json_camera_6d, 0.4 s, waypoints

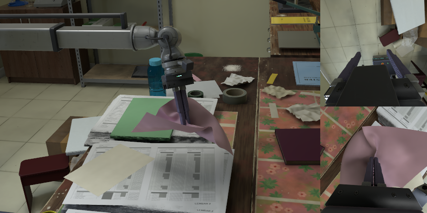R 72 40 1138, 19 98 6, -93 20 -29, 2. L -918 -352 2165, 6 90 42, 97 4 -24, 80. Camera 744, -7 -90 -42
{"right": {"position": [0.072, 0.040, 1.138], "rotation": [0.300, 0.004, -0.954, -0.934, 0.202, -0.293], "gripper": 0.002}, "left": {"position": [-0.918, -0.352, 2.165], "rotation": [0.233, -0.426, 0.874, 0.970, 0.043, -0.238], "gripper": 0.080}}

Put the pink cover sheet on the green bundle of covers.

{"right": {"position": [0.019, -0.024, 1.279], "rotation": [0.623, -0.098, -0.776, -0.711, 0.342, -0.614], "gripper": 0.000}, "left": {"position": [-0.918, -0.352, 2.165], "rotation": [0.234, -0.426, 0.874, 0.970, 0.042, -0.239], "gripper": 0.080}}
